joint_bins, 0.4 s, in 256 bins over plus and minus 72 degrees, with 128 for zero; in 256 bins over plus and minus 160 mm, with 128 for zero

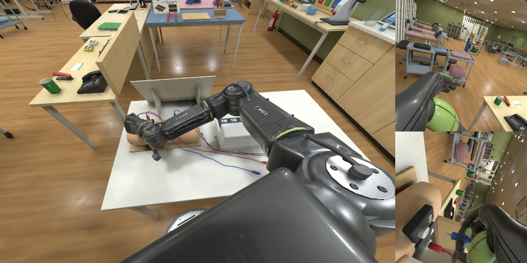R joints 75 19 -104 101 -2 -63 24, 573 9 180, 83 -33 -44, 37 93 0, 2, tips 18 34 106, 20 56 108, 6 45 63, -10 43 56, -22 42 51. L joints 23 105 20 127 66 -82 123, 422 410 587, 82 -18 -54, -31 -94 -16, 96, tips 15 12 123, 21 -106 124, 4 -106 125, -13 -107 122, -28 -104 102. Torso joints 469. Base. Head -27 53. Camera 89 -31 649, 53 -27 -80, -45 -89 0

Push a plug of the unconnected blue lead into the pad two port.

125 130 125 127 122 130 133 1 128 128 128 128 128 128 128 128 128 128 128 128 128 128 128 128 128 128 128 128 128 128 255 128 128 128 128 128 128 128 128 128 128 128 128 128 128 128 128 128 128 128 128 128
